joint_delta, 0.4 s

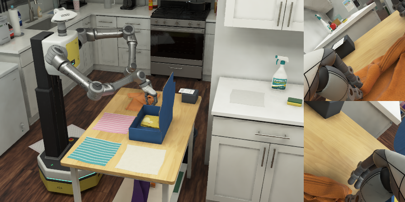R joints 55 27 -57 85 35 -80 64, 732 -83 65, -15 0 -99, 99 -4 -15, 20, tips 16 33 134, 25 68 135, 7 69 136, -11 69 132. L joints 87 42 -112 102 -161 57 -63, 669 139 36, 28 -1 -96, -96 4 -28, 0, tips 17 -40 135, 26 -54 136, 8 -55 137, -11 -51 131. Torso joints 740. Base. Camera 1223 -2333 1245, -19 87 -45, 98 21 0

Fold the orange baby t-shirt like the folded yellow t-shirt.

R493500499512497492506496t500503500i500498500m500498499r500496500 Lt502487496i498507497m499506497r500500500 B500500500
